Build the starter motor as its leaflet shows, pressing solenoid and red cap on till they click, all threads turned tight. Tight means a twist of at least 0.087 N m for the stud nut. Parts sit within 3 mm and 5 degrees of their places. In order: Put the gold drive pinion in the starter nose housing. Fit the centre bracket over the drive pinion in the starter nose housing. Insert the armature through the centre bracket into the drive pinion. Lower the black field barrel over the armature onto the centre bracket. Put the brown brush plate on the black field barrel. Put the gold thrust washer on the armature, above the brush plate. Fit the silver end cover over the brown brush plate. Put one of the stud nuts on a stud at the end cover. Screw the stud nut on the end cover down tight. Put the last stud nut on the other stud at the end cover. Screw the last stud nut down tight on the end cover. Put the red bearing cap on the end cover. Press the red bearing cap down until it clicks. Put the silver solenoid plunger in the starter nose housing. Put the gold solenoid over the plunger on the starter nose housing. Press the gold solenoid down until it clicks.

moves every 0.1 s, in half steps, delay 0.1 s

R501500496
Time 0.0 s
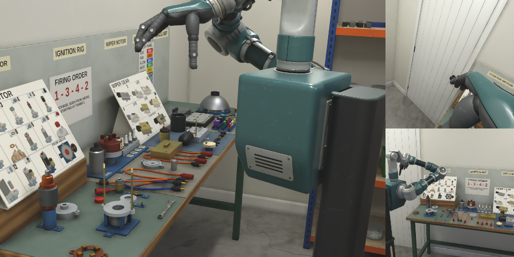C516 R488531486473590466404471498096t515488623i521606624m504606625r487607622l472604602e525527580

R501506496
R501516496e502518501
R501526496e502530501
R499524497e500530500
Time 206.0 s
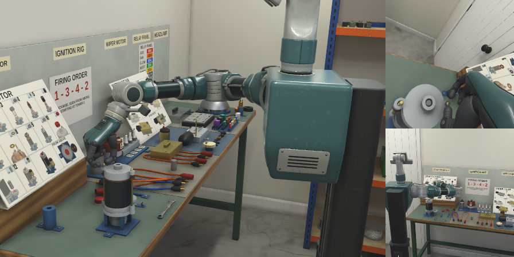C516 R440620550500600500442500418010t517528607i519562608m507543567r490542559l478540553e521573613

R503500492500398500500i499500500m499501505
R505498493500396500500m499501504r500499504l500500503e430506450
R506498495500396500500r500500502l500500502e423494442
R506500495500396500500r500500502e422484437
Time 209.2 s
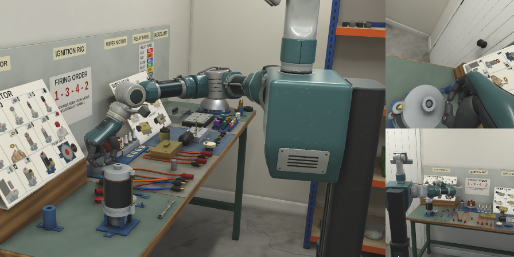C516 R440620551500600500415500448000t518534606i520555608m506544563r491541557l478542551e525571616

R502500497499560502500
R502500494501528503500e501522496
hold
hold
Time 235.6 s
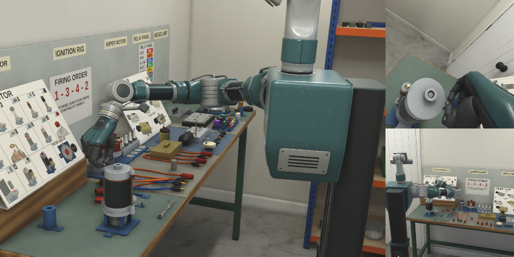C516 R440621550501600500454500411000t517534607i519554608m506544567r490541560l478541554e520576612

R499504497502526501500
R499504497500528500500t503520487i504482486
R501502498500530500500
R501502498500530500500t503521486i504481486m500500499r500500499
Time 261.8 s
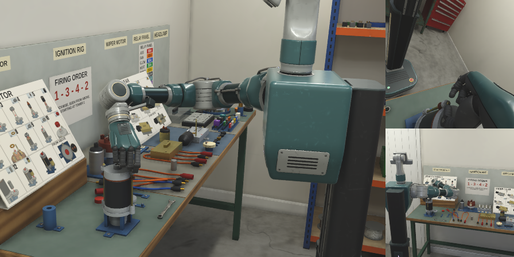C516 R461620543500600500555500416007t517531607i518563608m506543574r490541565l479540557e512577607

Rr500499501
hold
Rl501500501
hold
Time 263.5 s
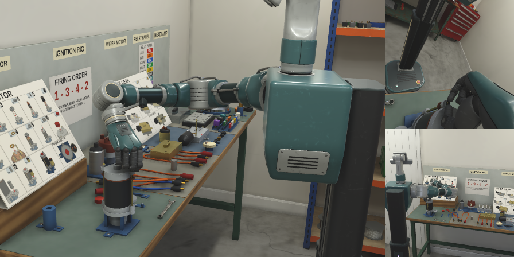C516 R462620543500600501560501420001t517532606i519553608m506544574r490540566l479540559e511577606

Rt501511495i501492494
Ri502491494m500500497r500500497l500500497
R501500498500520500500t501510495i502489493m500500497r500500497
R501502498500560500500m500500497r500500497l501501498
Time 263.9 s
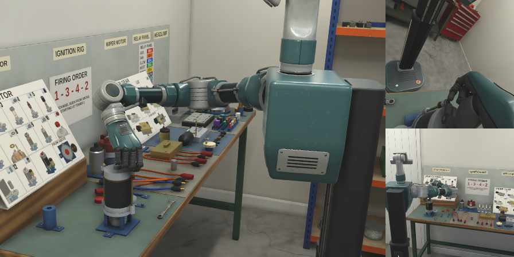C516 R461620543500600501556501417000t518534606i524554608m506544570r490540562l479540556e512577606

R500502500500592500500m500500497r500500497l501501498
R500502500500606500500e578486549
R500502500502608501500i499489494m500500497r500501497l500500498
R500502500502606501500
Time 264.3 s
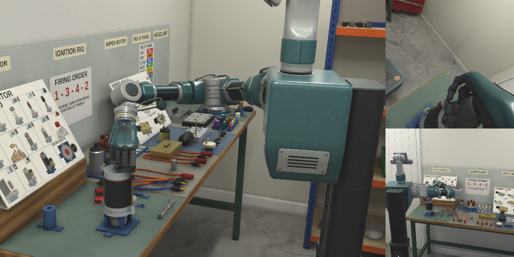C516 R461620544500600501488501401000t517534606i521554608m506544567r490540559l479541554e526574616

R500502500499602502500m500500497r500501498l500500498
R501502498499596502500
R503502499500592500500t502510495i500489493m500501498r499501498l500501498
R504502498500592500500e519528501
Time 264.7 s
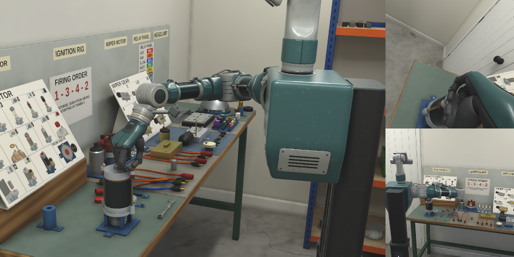C516 R461620544500600500427500431000t517534606i521554608m506544564r490541557l479541552e536572620

R504502498502594501500e502560487
R502502497499570502500r500502499
R501502496499534502500
hold
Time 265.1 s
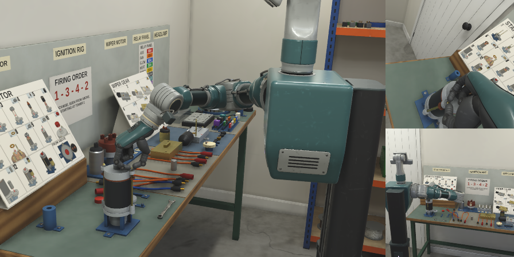C516 R461619545499600498404499473000t517534606i519554608m506545563r490543556l478542551e535580618

hold
R501500498
hold
hold
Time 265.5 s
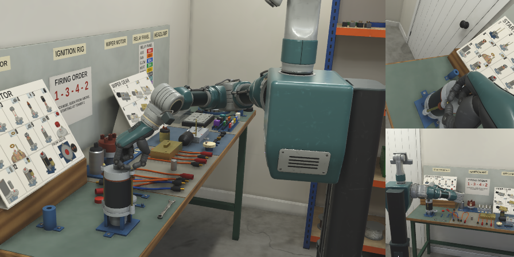C516 R461619545500600499404499473000t517534607i519554608m506545563r490543555l478542551e535580618

R501500496
hold
R501498498
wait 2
R502500497
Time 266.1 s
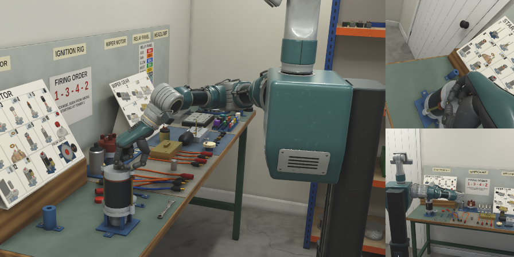C516 R461619545499600499404499473000t518534607i519554608m506545563r490543555l478542551e536580618

Rt501506497i501493496
Rt500501499i500499499
Rt500499500i500501500
Rt500498500i500502500
Rt500497500i500503500
Rt500497500i500503500
Rt500497500i499507500m500499503r500498502l500499502
Rt500499500m500499507r500499504l500499503
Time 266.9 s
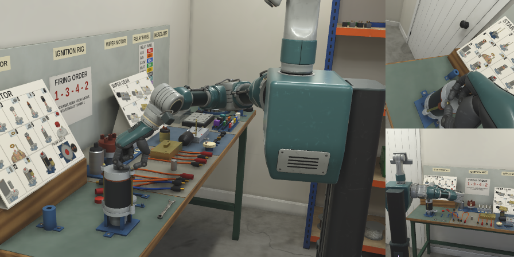C516 R461620545499600499404499473005t517531606i519558608m506545563r490543556l478542551e536580618

Rt500501500m500498507r500498507l501498506
Rm500500506l500500504
Rm500500504r500499503l500500502
R501500496m500501503r500500502l500500502
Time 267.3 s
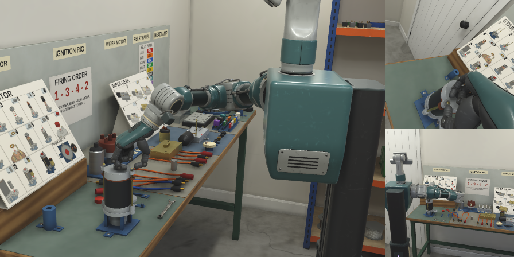C516 R461619545499600499404499473007t517531607i518563608m506543571r490541562l478540556e536580618

R499500494500486500500r500500502
R500500493500450500500m500500501r500500502e512480508
R501498496500420500500r500500502l500500501
R501496496500408500500
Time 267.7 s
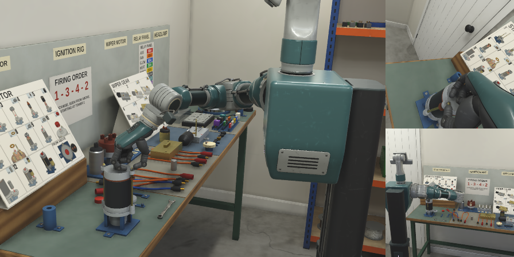C516 R461620544500600499413500452007t517531606i518563608m506544574r490541565l478540558e537577619

R500498493500406500500l501500501
R500498493499402502500
R503498492497398501500
R505498493498396499500l500499501
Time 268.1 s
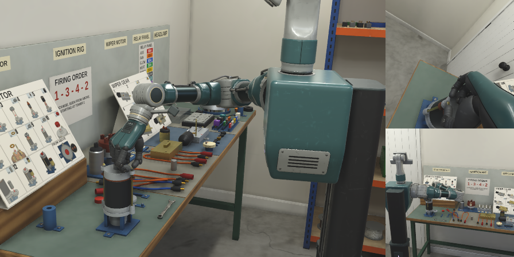C516 R460620544500600500463500407007t517531606i518563608m506543574r490541566l479540559e530579616

R505500493500396500500e427512462
R505500493500396500500e423504457
R506502495500396500500e424496452
R506500495500422500500e443492463
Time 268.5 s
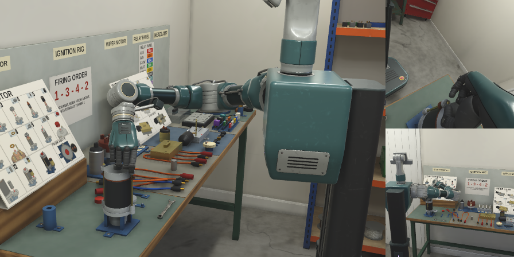C516 R461620543500600500537500407007t517531606i518563608m506543574r490541566l479539560e514580607

R505500496500462500500e472496481
hold
hold
hold
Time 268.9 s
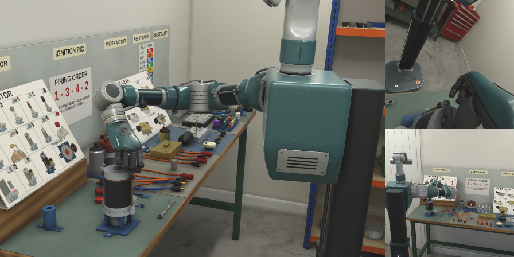C516 R462620543500600500560500420007t517531606i518563608m506543574r490541566l479539560e511580605

hold
Rt500503500i500496500
Rt500505500i500494500
hold
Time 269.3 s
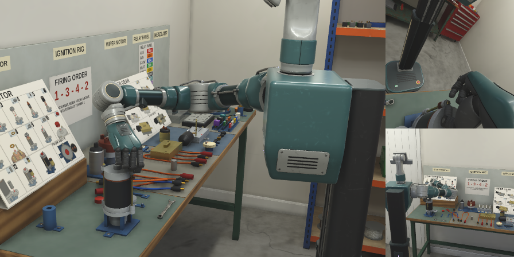C516 R461621543500600500559500420005t517532607i518561608m506543574r490541566l479539560e511580605

Rt500499500i500494500
Ri501494499
Ri501494499
Rt501503498i501498498l500500499
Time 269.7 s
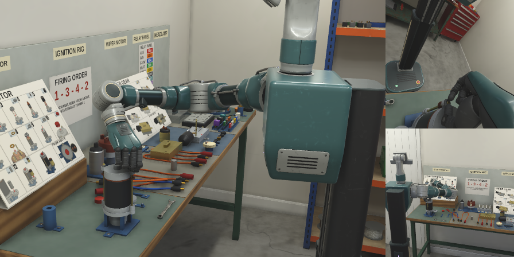C516 R461620543500600500559500420002t517532607i519554608m506543574r490541566l479539560e511580605

Rt501508496i501496496m500500498r500500498l500501498
Rt501511494i501492494m500500497r500500497l501500497
Rt501510495m500500497l501501497
R502498497502510501500t501511495i502489494m500500497r500500497
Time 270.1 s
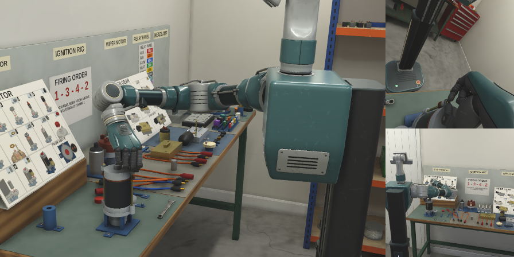C516 R461621543500600500559500420000t518534606i519554608m506543572r490541564l479539557e511580605

R501500498502548501500m500500497r500500497l501500498
R500500500502586501500m500500497l500500498
R502500501500602500500m500500497r500500497l500500498
R502502501500606500500
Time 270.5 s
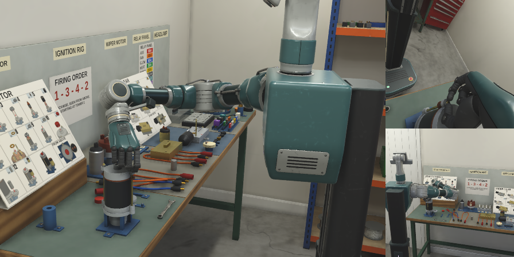C516 R461620543500600501522501403000t518534607i521554608m507543568r490540560l479540555e521579612

R502502501500608500500m500500497r500501497l500501498e575476542
R502500501500606500500
R503500499499602502500
R503500499501596503500m500501498r499501498l500501498e539496514
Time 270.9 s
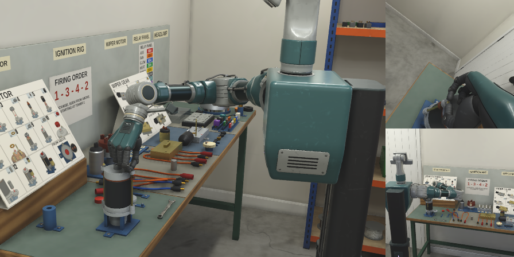C516 R460620544501600500449501414000t517534607i521554608m507544565r490541557l479541552e534575619

R504502498502596501500e520530499
R504502498500598500500e502546489
R502500497499574502500
R502500494501534503500
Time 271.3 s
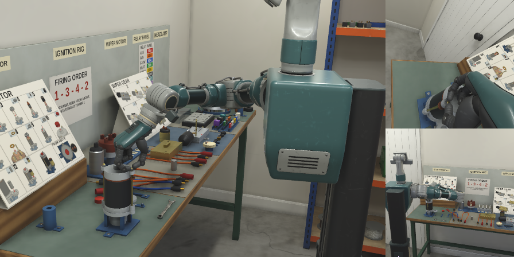C516 R461620545500600499406499465000t517534607i521554608m507545563r490542556l478542551e536581618

hold
hold
R502500497500500500500
Rt503511494r500501500
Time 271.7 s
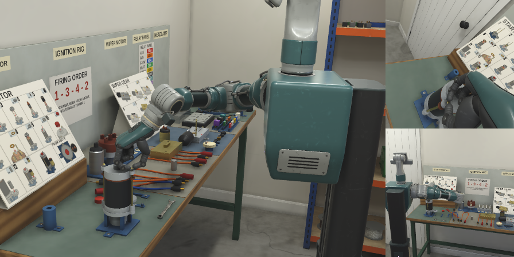C516 R461620545499600499404498473000t517534607i521554608m507545563r490542556l478542551e536581618

hold
hold
R501500496
R502498497
hold
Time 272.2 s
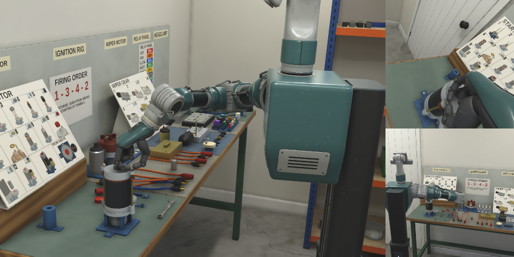C516 R461620545499600499404498473000t518534607i521554608m507545563r490543556l478542551e536581618

hold
hold
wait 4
R501500496t502508496i499491494
R500500493t501502499i500498499
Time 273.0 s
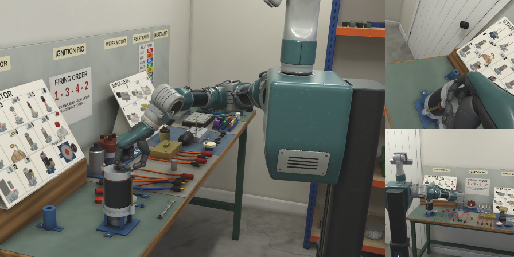C516 R461620545499600499404498473000t518534607i520554608m507545563r490543556l478542551e536581618

R499498494501494498500t500499500i501500500
R499498494501484498500t500499500i502502500
R500500493500454500500t500498500i501503500
R502500494500424500500t500497499i501503500e514474512
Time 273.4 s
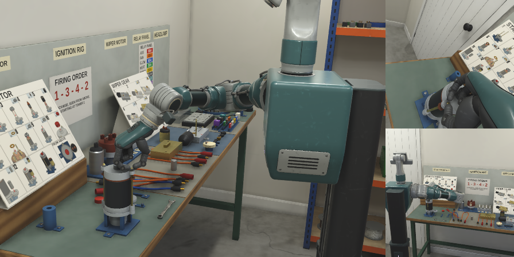C516 R461620544500600499409500458003t517532607i521556608m507545563r490543556l478542551e536580618

R501500496500410500500t500495499i500507500m500500502r500499502l500499501
R498498496500406500500i498506500m500499506r500499504l500499504
R500500493498402499500t500500501m500500506l501498504
R503498492498400499500t500503500m500500506r500499506l500500504
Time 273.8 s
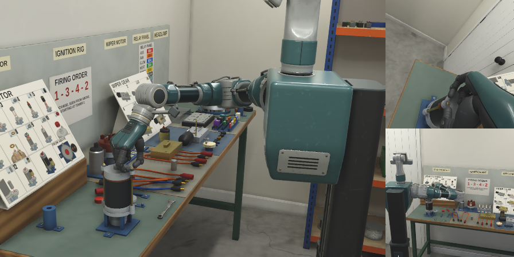C516 R460620544501600500455501411010t517528606i520562608m507544568r490542559l478540554e532579617

R505498493500396500500i498500499m500500505l500500502
R506498495499396502500m500499504r500499505l500500502
R506500495498396499500t500501500m500500503r500500502e426506456
R506502495500396500500r500500502l500500502e422490454
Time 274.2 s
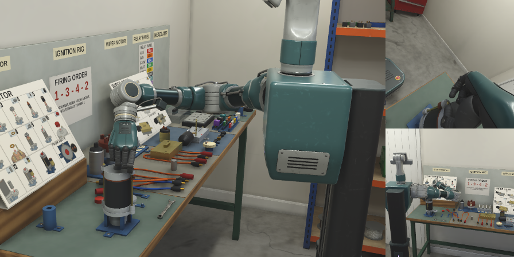C516 R461620543500600500528500404007t518531606i518562608m507543573r490540565l478540557e518582610

R505500496500422500500
R504500498500462500500
Rl501500501
hold
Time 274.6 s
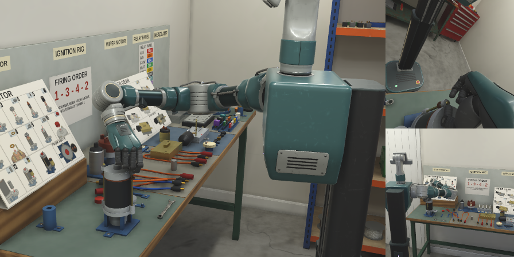C516 R461620543500600500560500420007t518531606i518562608m507544574r490541566l478540558e511581605

hold
Rl500499501
Rt500503500i500497500
Rt500505500i501495500
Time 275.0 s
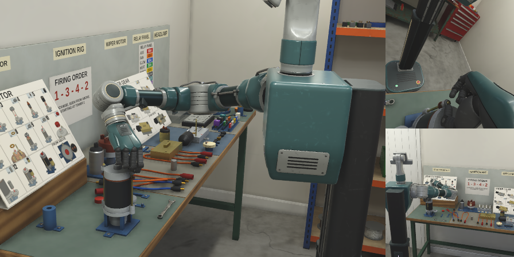C516 R461621543500600500559500420006t518532606i518562608m507544574r490541566l478539559e511581605

hold
Rt500499500i501495500
Ri500495500
Ri500495500
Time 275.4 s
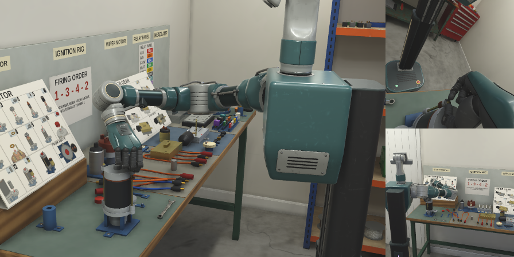C516 R461621543500600500559500420002t517533607i519556608m507544574r490541566l478539559e511580605

Ri500495500
Rt501505498i501497498m500500499r500500499l501500499
Rt501509496i501494496m500500497r500500497l501500497
Rt501512494i502492493
R501500498502510501500m500500497r500500497l501500497
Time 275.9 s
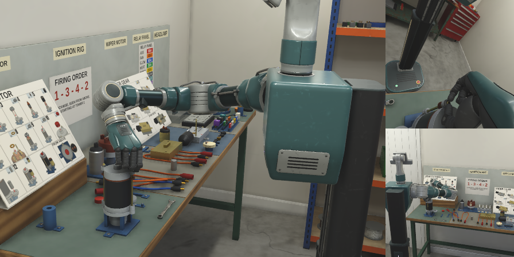C516 R461621543500600500559500420000t518534606i519554608m507544572r490540564l479539558e511580605

R501500498502548501500t501512494i502489493m500500497r500500497l501501498
R498500499502584501500t501511495m500500497l501501498
R500500500500602500500m500500497r500500497l500500498
R502500501500608500500
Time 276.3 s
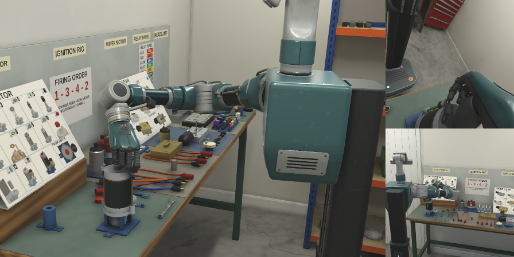C516 R461620543500600501523501403000t518534606i521555608m507544569r490540561l479540555e521580612

R502500501500608500500m500500497r500501497l500500498
R502500501501606503500e567474534
R503500499501600503500m500500497r500501498l500501498
R504502498499596502500e536502511
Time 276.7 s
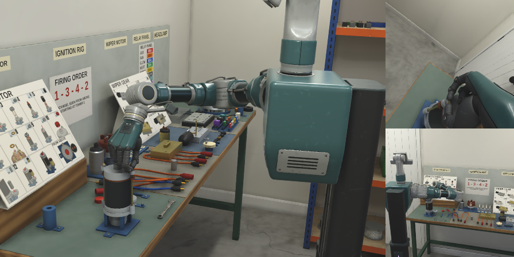C516 R460620544500600501449501414000t517534606i521554608m507544565r490541558l479540553e535576619

R504502498500596500500m500501498r499501498l500501499e521540498
R504502498502598501500e501560484
R502500497501572503500
R502500494499534502500
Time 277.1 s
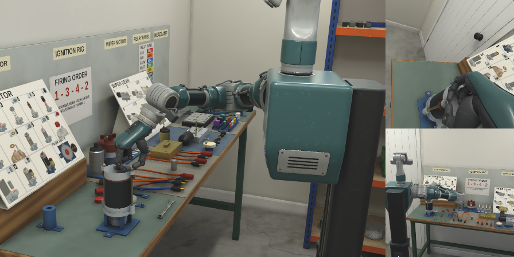C516 R461620545500600499406499466000t517534606i521554608m507545563r490542556l478541551e536584617

hold
hold
R502500497500500500500
Rt503512494r500501499l500501500
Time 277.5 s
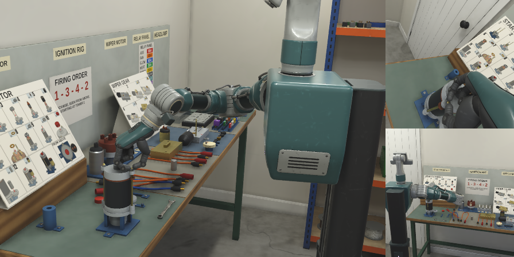C516 R461620545499600498404499473000t517534607i521554608m507545563r490542556l478541551e536585617

hold
hold
R501500496
R502498497
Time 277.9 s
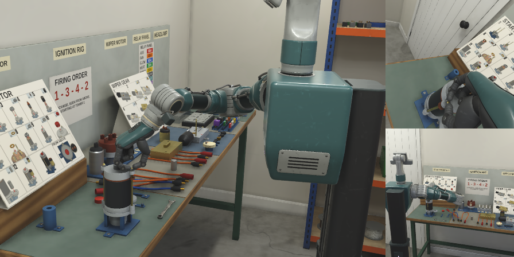C516 R461620545499600498404499473000t517534607i521554608m507545563r490543556l478542551e536585617

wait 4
Rt503511494i500488492
hold
hold
R501500496t502508496i501492495
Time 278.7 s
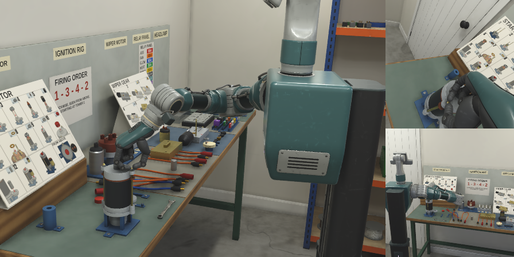C516 R461620545499600498404499473000t518534607i519554608m507545563r490543556l478542551e536585617

R499500494t500503499i501497499
R499500494502494501500t499500500i501501500
R499500494502482501500t500499500
R499500494501452498500t500498499i500503500
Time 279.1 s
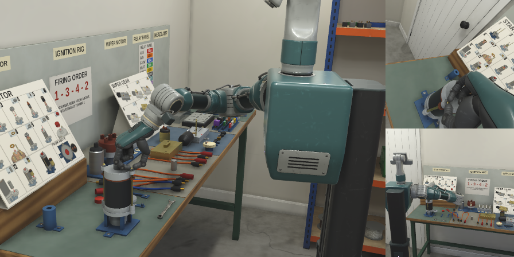C516 R461620545499600499405499470001t517534607i520554608m507545563r490543556l478542551e536584617

R499500494501422498500t500497500i500503500
R499500494500406500500t500495500i500507500m500499502r500499502l500499501
R502500494498402499500t500495500i499506500m500499506r500499504l501498503
R502498494498398499500t500498500l501498506
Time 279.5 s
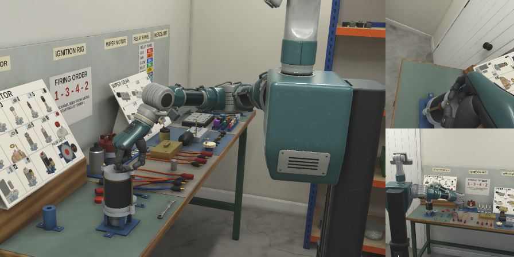C516 R460620544500600500435500424008t517529607i520560608m507544564r490542557l478541552e534582617

R503498492499396502500t500502500m500500506r500499506l500500504
R503498492499396502500t500504500m500500506r500500504l500500502
R506498495500396500500r500500503l500500502
R506500495501396498500i499500499r500500502
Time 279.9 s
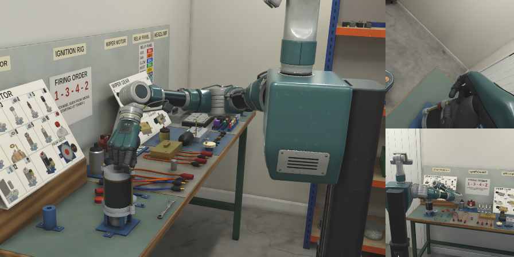C516 R461620543500600500503500400008t517530607i519562608m507544573r490541563l478540556e522586610

R506502495501398498500r500500502
R505500496500430500500l501500501e449496465
R504500498500470500500r500499501
Rr500499501l501500501
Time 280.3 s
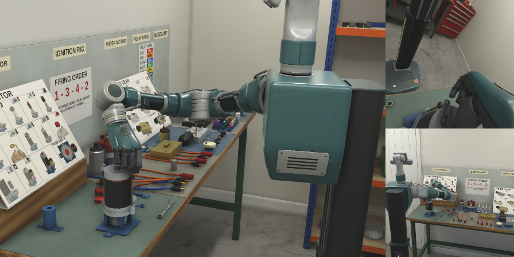C516 R461620543500600500559500419007t518531607i518562607m507544574r490541565l478540558e511586603

Rl500499501
hold
hold
Rt500504500i501496501
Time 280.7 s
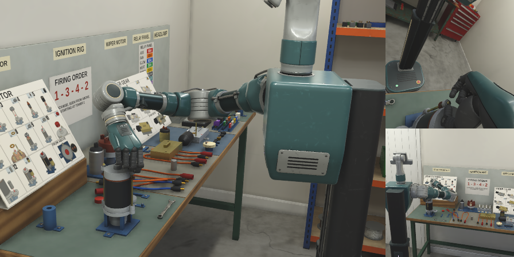C516 R461621543500600501559500419007t518531607i518562607m507544574r490540566l478539559e511586603

Rt500505500
Ri501495500
Rt500498499i500494499
hold
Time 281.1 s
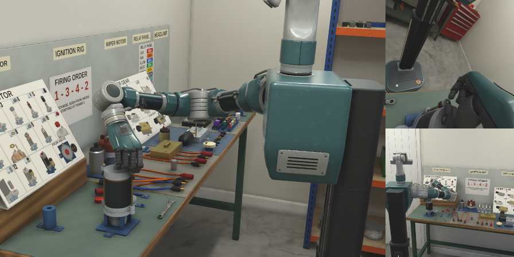C516 R461621543500600501559501419002t517534607i519558608m507544574r490540566l478539559e511586603

Ri500495500
Rt500502499i500498499
Rt501507497i501495496m500500497r500500498l501501498
Rt501511495i502492494r500500497
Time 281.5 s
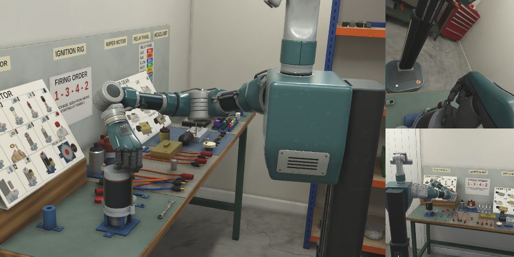C516 R461621543500600501559501419001t517533606i519554608m507544573r490540565l478539559e511586603

Rm500500497l501501497
R502500497500516500500t501510496i502489494m500500497r500500497
R501500498502554501500t501510495m500500497r500500497l500500498
R500500500502590501500m500500497l500500498
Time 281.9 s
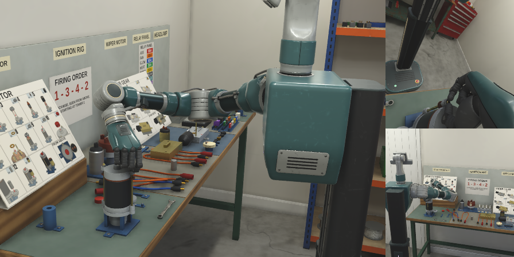C516 R461620543500600501545501411000t518534606i519554608m507544569r490540562l479540556e514586605

R500502500500606500500m500500497r500500497l500500498
R500502500500608500500
R500502500500608500500i502489493m500500497r500501497l500501498e574476544
R502502501501606503500
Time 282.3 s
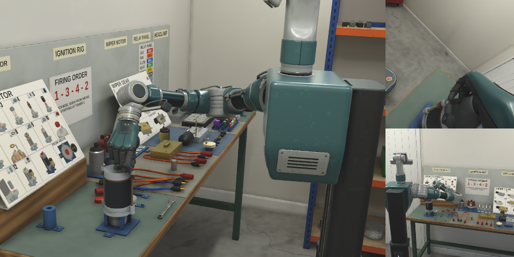C516 R460620544501600500470501404000t518534606i519554608m507544566r490540559l478540553e530584615

R503502499501602503500
R504502498500598500500m500501498r500501499l500501498e535520505
R504502498500600500500e516550487
R505500496501596503500
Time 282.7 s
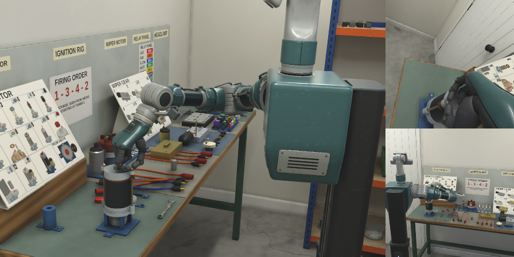C516 R460620545501600499415500448000t518534606i520554608m507545563r490542557l478542551e537586617

R503500495501562503500r499501499
hold
R502500494500504500500
hold
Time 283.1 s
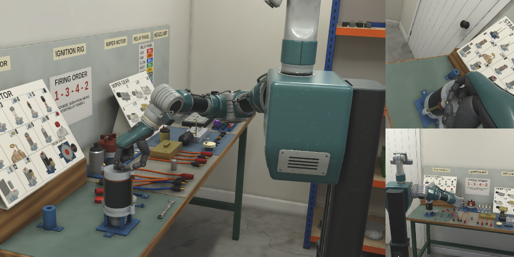C516 R461620545499600499404499473000t517534606i520554608m507545563r489542556l478542551e536589615

hold
R502498497
hold
hold
hold
